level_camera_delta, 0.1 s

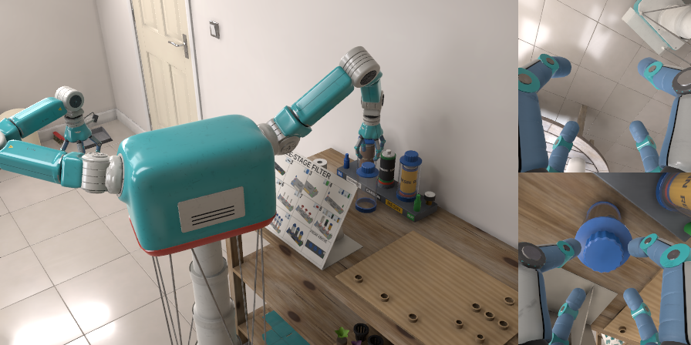R 354 1026 1799, 1 100 1, 39 1 -92, 60, tips 0 -36 123, 36 0 123, 0 37 123, -36 0 123. L -627 913 1648, 0 100 0, 96 0 29, 80, tips 0 46 123, 47 0 123, 0 -47 123, -46 0 123. Base. Camera 1259, -2 52 86, 100 5 0

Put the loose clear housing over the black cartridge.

R496500496500506501501t500500500i500500500m500500500r500500500 L500500500t500499500i500500500m500500500r500500500 B500500500
